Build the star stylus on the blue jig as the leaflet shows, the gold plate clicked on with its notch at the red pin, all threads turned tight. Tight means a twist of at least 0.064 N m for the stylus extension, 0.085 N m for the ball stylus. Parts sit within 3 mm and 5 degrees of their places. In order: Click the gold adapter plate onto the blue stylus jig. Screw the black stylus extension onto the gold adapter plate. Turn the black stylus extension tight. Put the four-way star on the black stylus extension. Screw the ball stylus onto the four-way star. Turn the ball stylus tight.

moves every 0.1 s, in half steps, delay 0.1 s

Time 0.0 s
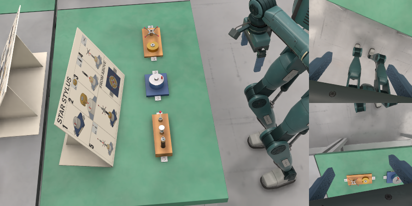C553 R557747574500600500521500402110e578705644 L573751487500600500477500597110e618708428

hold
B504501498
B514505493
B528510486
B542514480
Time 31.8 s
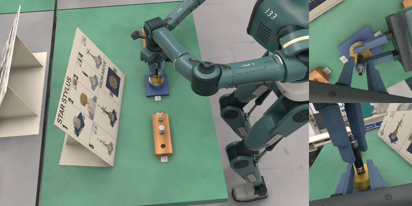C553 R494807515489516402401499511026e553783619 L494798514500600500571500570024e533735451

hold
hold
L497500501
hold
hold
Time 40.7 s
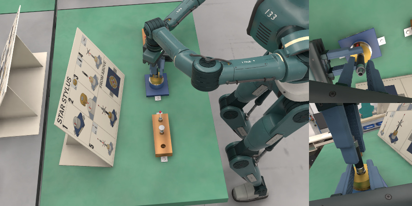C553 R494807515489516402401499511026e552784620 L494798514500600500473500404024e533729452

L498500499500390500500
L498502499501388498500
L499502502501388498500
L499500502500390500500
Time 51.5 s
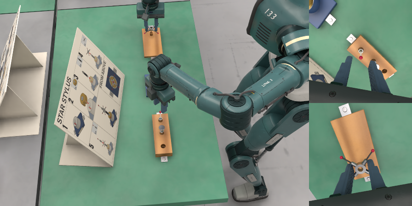C553 R490804576500600501400500505028e538738628 L498796469500600500572500430034e550729416

R508460407500530500500 L500500500500446500500
R508462407500530500500
R509464406500530500500
R509462406500530500500
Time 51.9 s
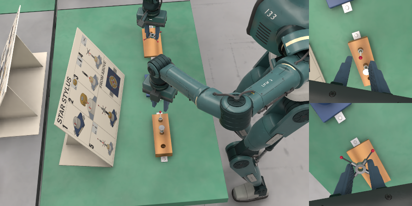C553 R491796555500600501404500528028e531734615 L498796469500600500590500457034e550729416

R509464406500532500500
R509466406499532502500
R507476405499530502500
R507488405498530499500
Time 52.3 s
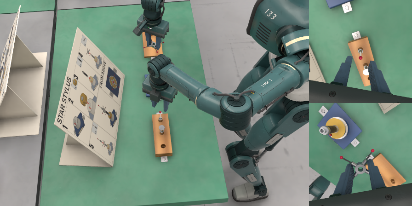C553 R492788534500600501413499550028e525731598 L498796469500600500590500457034e550729416

R508496412498528499500
R507500429500522500500
R504500460499512502500
R501500487
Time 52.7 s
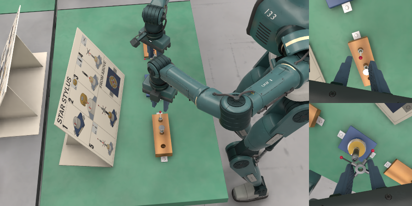C553 R493787517500600501424500565028e523731585 L498796468500600500590500457034e550729416

hold
hold
R500510500 L501526498
R500518500 L500552496
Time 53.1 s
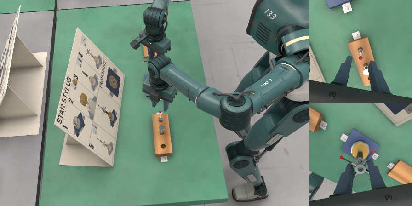C553 R493787517499600500424500565028e523731585 L498796469499600500590500456034e550730416

R500518500 L499570497
R500510500 L500574500502500501500e492524508
R500506500 L502562501e494520504
R500506500 L500538500
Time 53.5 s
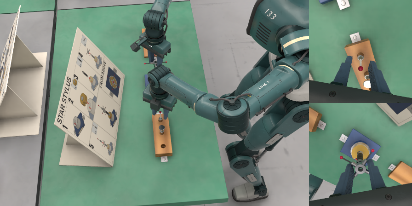C553 R493791517500600500424500565028e523732585 L498811468500600500590500457034e549735418

L500520500
hold
hold
L500500500500500500477
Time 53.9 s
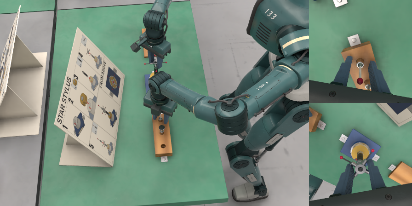C553 R493791517499600500424500565028e523732585 L498815468500600500590501456034e549737418

hold
hold
hold
hold
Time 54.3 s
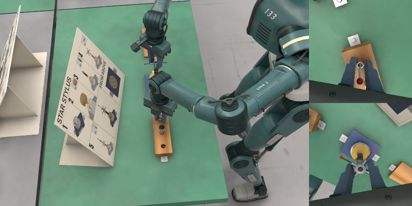C553 R493791517499600500424500565028e523732585 L498815468499600500590501457013e549737418

hold
L500500500500500500497
L500500500500500500497
L500500500500500500497
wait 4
R501504498
R503504499
hold
R503504499
hold
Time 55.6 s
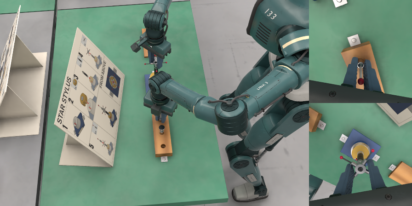C553 R494791516499600500424500565028e523733585 L498815468499600500590501457013e549737418

hold
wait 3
R498502499
R497506501
R499508502
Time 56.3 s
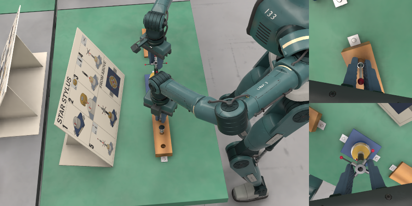C553 R493792516500600500424500565028e523733585 L498815468499600500590501457013e549737418

R499508502500500500514
hold
hold
hold
hold
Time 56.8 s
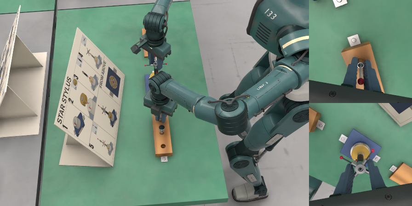C553 R493793516500600500424500565028e523733585 L498815468499600500590501457013e549737418

hold
hold
hold
R500496500499500502500 L500498500
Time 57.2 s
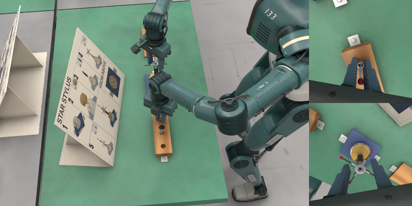C553 R493793517500600500424500565042e523733585 L498815468500600500590501457013e549737418

R500476504496496505500 L500488500
R502458510492494508500 L500476500
R500464520484490512500 L500462500500498500500
R499482526478486516500 L499452502500494500500
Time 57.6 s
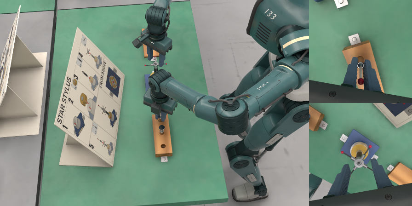C553 R493787519493600493421499562042e524731592 L498810468499600500590501457013e549734417

R502494531473484517500 L498450510500490500500
R502496531473484517500e523510591 L497452521500486500500
R502496531473484517500 L497460531498484499500
R502498529471484516500 L496464540498486499500
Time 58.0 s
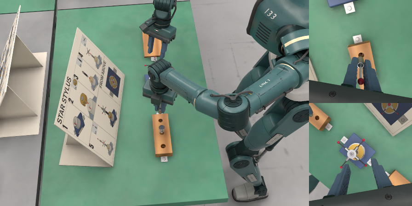C553 R494785526481593470414499550042e529733611 L497799473499600500595501467013e548730419

R502500529469484515500 L497468542501486498500
R500500529470484513484 L496470544500486500500
R500502524470486513500 L496470544500486500500
R500506520470486513500 L496470544500486500500
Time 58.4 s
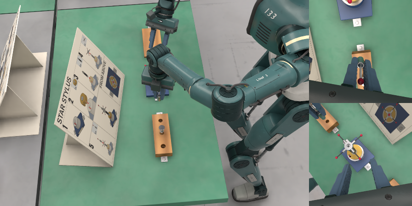C553 R494786532476582448409499540026e538740627 L497792483500600500597500477013e544727425

R502512516468484512500 L496470544500486500500
R501516512469484510500 L496470544500486500500
R500520509467486510500 L495470546500484500500
R500524504467486510500 L496470544500484500500
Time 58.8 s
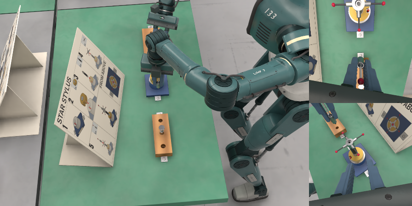C553 R495789534477568430405500531026e547748636 L496786491500600500599500487013e540724432

R499526502468486508500 L495472546500486500500
R499528502468484508500 L494476548502486501500
R499528502468484508500 L495482550500486500500
R500528500466486507500 L495486550500486500500
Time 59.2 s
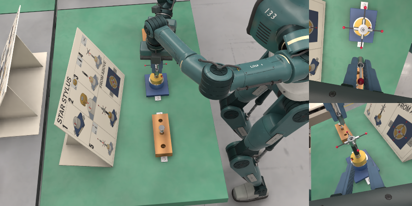C553 R495795535483548414402500520026e553760638 L495781502500600500600500498013e537721440

R499526493466486507500 L494492552500486500500
R498526486467488505500 L495498550500486500500
R496524470467494505500 L497502540502488501500
R496520459472498505500e503558458 L499500528502492501500
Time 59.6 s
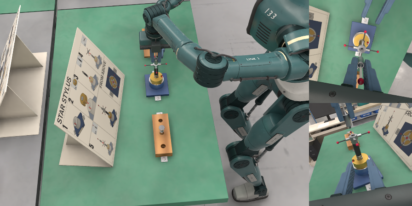C553 R495801531488524404401500512026e557776631 L494780512500600500600500508013e534721449

R498510469484498502500e499532473 L498500514
Le499496508
L500500500500500500500
hold
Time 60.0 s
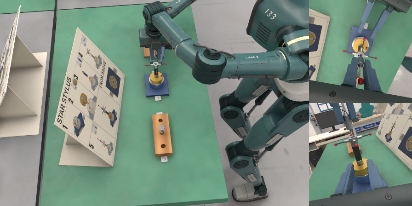C553 R494802527489517402401500511026e557780628 L494780514500600500599500510013e534720451

R500502496
R501506472502500501500 L500506500
R500512450 L499512502
R501518444 L500514500500498500500
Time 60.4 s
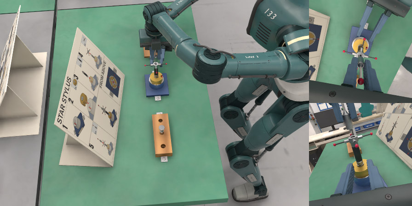C553 R494804520489518402401499511026e555781624 L494782514500600500599500510013e534721451

R499522452 L500510500
R499524473 L500508500
R500520491 L500508500
R501518498 L500508500
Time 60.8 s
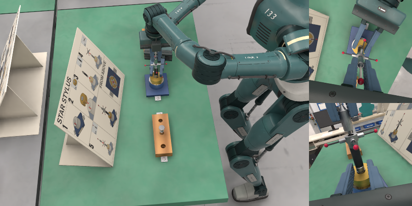C553 R494807515489517402401499511026e553784619 L494783514499600500599501511013e534722451

R501518503 L498510499
hold
hold
R501518503505500498500
hold
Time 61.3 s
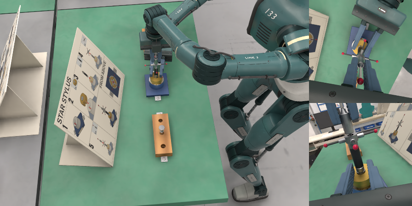C553 R494807515489516402401499511026e554785618 L494784514499600500599501511013e534722451

hold
L500504500498546499500
L500504500498592499500
L500504500501608498500
R503518503 L500504500501610498500
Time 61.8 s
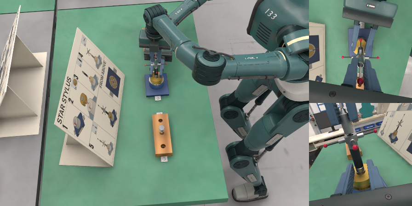C553 R494807515489516402401499511026e553785618 L494784514499600500595501469013e533724451

L500504500500610500500
L500504500500610500500
L500504500500612500500
L500504500500612500500
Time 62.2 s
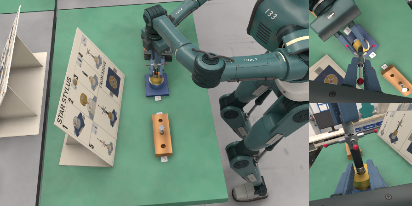C553 R494807515489516402401499511026e554785619 L494784514500600500542501409013e533726450

L500504500500610500500
L500504500498610499500
L500504500500610500500
L500504500500612500500
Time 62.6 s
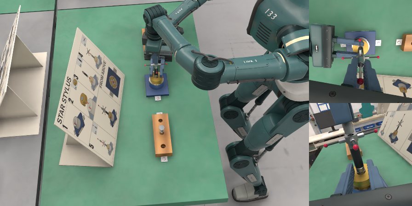C553 R494807515489516402401499511026e554785619 L494784514499600500463500407013e533727450

L500504500500612500500
L500504500498610499500
L500504500498610499500
L500504500500612500500e501498498
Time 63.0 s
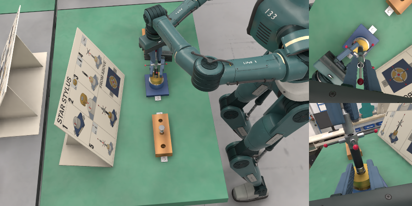C553 R494807515489516402401499511026e554785619 L494784514499600500407499464013e533729450

L500504500501610498500
L500504500499610497500
L500504500498610499500
L500502500500610500500
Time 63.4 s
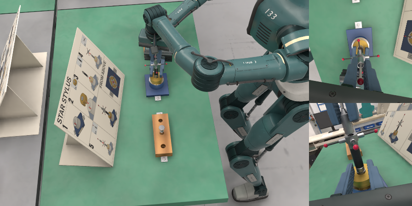C553 R494807515489516402401499511026e554785619 L494784514500600500410500543013e533729450

L500502500500610500500
L500502500500610500500
L500502500500610500500
L500502500500610500500
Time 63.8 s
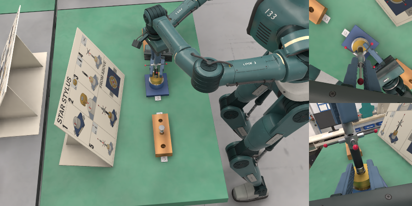C553 R494807515489516402401499511026e554785619 L494784514499600500481500598013e533730450

L500502500498608499500
L500502500498608499500
L500502500500610500500
L500502500500602500500
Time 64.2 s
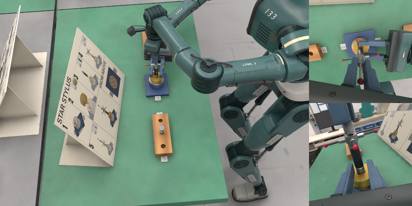C553 R494807515489516402401499511026e554785619 L494784514499600500549500587013e533731450

L500502500498564499500
hold
L500502500501504498500
hold
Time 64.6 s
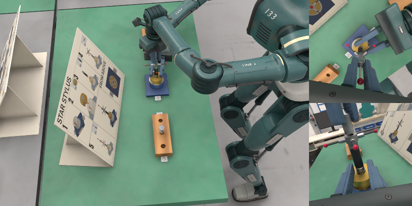C553 R494807515489516402401499511026e554785619 L494784514499600500579501562013e533731450

hold
L500502500500498500509
hold
hold
